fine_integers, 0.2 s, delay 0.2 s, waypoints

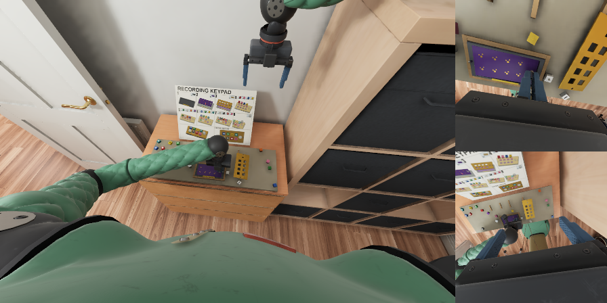R 637 -62 460, 0 0 -100, 0 -100 0, 110. L 508 84 48, 1 0 -100, -2 -100 0, 5. Camera 132 7 803, 54 5 -84, 10 -100 0
63712,-6221,46037,31414,-2,-39,11000,50813,8419,4824,-31392,262,-105,469

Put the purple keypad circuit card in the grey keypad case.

63726,-6152,46035,31412,1,-24,11000,50818,8457,5549,-31424,262,-50,0
